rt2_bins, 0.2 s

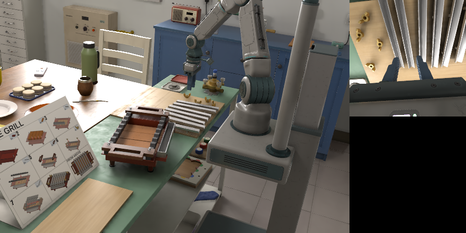R 417 -249 137, 0 0 -100, 0 100 0, 36. Base. Camera -164 1429 802, 33 -84 -43, -92 -39 7

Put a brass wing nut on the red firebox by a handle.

0 123 96 114 128 127 121 171 128 128 128
